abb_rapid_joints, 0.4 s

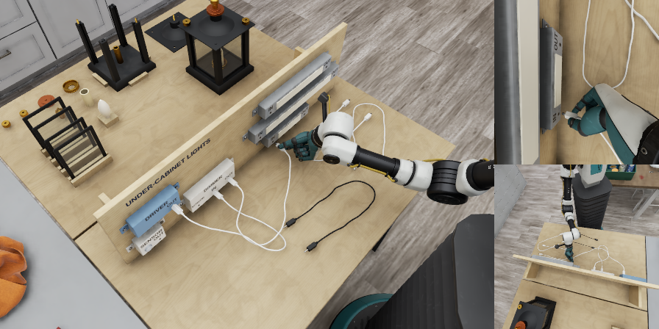R joints 15 17 88 7 -74 154, 561 -388 55, 87 15 -46, -35 -48 -81, 2, tips 16 34 125, 16 57 126, 6 45 62, -10 43 56, -22 42 51. Torso joints 428. Base. Camera 496 376 1058, 13 -55 -82, -97 -23 0
MoveAbsJ [15.5,17.1,87.9,7.0,-73.6,153.8], vmax, fine, tool0;
g_MoveTo 2.1;
Set_thumb [16.2,34.0,124.8];
Set_index [15.8,57.0,125.9];
Set_middle [6.3,45.1,62.5];
Set_ring [-10.0,42.9,55.7];
Set_little [-22.1,42.3,50.8];
Set_torso [427.8];
Set_base [0.0,0.0,0.0];

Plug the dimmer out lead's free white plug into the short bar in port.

MoveAbsJ [16.1,19.4,86.7,11.9,-71.9,148.1], vmax, fine, tool0;
g_MoveTo 0.0;
Set_thumb [16.7,45.0,121.5];
Set_index [17.8,44.8,121.7];
Set_middle [6.2,45.2,62.7];
Set_ring [-10.1,43.1,55.5];
Set_little [-21.8,42.4,50.9];
Set_base [0.1,0.1,0.0];
